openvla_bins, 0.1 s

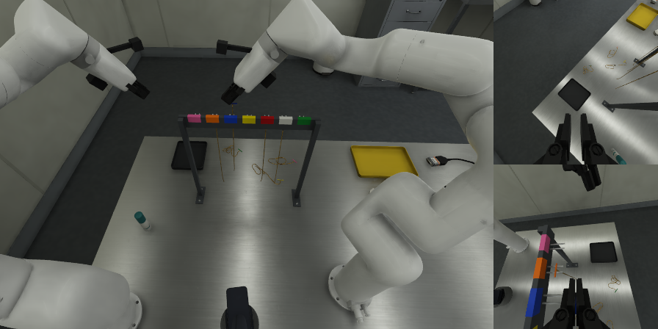R -43 -190 679, -65 54 53, 4 -68 74, 1. L -311 -217 719, 41 28 87, 62 61 -49, 13. Camera 802, 0 -63 -78

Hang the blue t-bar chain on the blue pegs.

127 133 125 128 128 128 0 128 128 128 128 128 128 37
